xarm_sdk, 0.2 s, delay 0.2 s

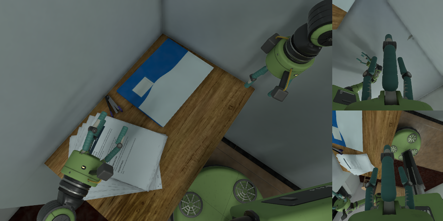R 406 -42 1051, 3 13 -99, -4 -99 -13, 65. L 374 373 1075, 82 -57 -8, 56 77 30, 65. Camera 190 265 1589, 34 -6 -94, -22 -98 -1
right.set_servo_cartesian([406.0, -42.4, 1050.6, -172.4, -1.3, -2.6])
right.set_gripper_position(540)
left.set_servo_cartesian([374.4, 372.9, 1075.0, 105.0, 71.9, 69.5])
left.set_gripper_position(539)

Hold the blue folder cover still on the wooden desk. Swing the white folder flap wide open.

right.set_servo_cartesian([403.0, -14.7, 1032.1, -166.6, -2.1, -4.1])
right.set_gripper_position(411)
left.set_servo_cartesian([403.0, 361.3, 1050.3, 106.3, 55.7, 57.3])
left.set_gripper_position(410)
